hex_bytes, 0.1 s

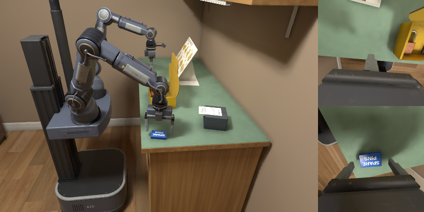R 11 584 799, 0 100 0, 99 0 -10, 104. L -46 484 1403, 0 100 0, 11 0 -99, 0. Base. Camera 626, 1 50 87, 100 -2 0

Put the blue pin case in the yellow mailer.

7FA7F48318047FE7E30D5800800800800800800FFF800800800
